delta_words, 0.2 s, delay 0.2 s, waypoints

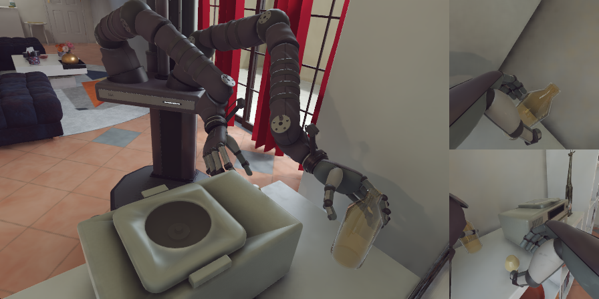R 78 374 549, 61 64 -46, -44 -20 -87, 54, tips 15 7 140, 21 76 141, 4 77 140, -12 77 136, -27 80 121. L 293 348 390, -8 30 -95, -100 0 8, 81, tips 15 6 140, 21 -90 141, 4 -90 141, -12 -91 136, -28 -93 121. Camera 447, 4 48 87, 100 -8 0

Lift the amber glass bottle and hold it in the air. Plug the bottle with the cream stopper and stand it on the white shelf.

R right 18 down 17 near 14 tipaway 0 open 1t500500500i500500500m500500500r500500500 L left 1 down 16 near 52 ccw 2 close 17t500487501i500508500m500505500r500508500l500507500
